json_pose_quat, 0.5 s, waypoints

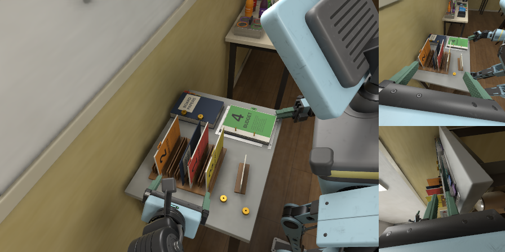R 253 -361 39, 89 46 -6, 0 -12 -99, 20. L 437 249 333, 16 -83 -54, -98 -6 -20, 110. Base. Camera 282 510 900, 28 -60 -75, -93 -36 -6
{"right": {"position": [0.253, -0.361, 0.039], "rotation": [0.568, -0.640, 0.346, -0.385], "gripper": 0.020}, "left": {"position": [0.437, 0.249, 0.333], "rotation": [0.259, 0.607, -0.633, 0.405], "gripper": 0.110}, "base": [0.000, 0.000, 0.000]}

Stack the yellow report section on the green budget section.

{"right": {"position": [0.248, -0.361, 0.107], "rotation": [0.571, -0.666, 0.271, -0.397]}}
